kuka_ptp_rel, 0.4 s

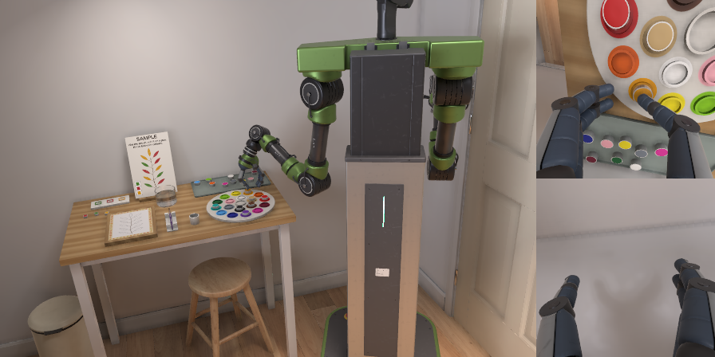R joints 0 15 138 0 -110 0, 618 -221 1156, 99 0 -13, 13 0 99, 126, tips 0 -75 146, 12 74 147, -12 74 147. L joints 53 3 117 -33 -102 -124, 278 564 849, 5 -7 -100, -51 85 -8, 32, tips 0 25 145, 12 -24 146, -12 -24 147. Torso joints 576. Base. Camera -1658 30 1746, 89 21 -40, 20 -98 -7

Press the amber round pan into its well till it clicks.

R: PTP_REL {A1 -0.25, A2 0.17, A3 -0.31, A4 -0.24, A5 0.05, A6 0.05}
L: PTP_REL {A1 -0.19, A2 -0.93, A3 -2.75, A4 0.26, A5 2.92, A6 2.10}
L: GRIP(32.6)
